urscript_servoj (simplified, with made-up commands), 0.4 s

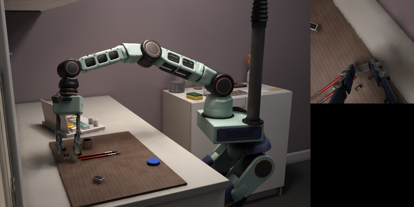R joints -5 62 39 46 -18 68 -56, 674 313 53, 4 34 -94, 99 -11 0, 43. Torso joints 228. Base. Camera 534 1446 482, -14 -96 -24, -99 15 -1
servoj([-0.0823, 1.0805, 0.6797, 0.8107, -0.3089, 1.1907, -0.9814])
rq_move(176)
set_torso([0.228])
set_base([0.000, 0.000, 0.0000])

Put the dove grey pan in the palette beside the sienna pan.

servoj([-0.0772, 1.0898, 0.6760, 0.8301, -0.3104, 1.1638, -0.9846])
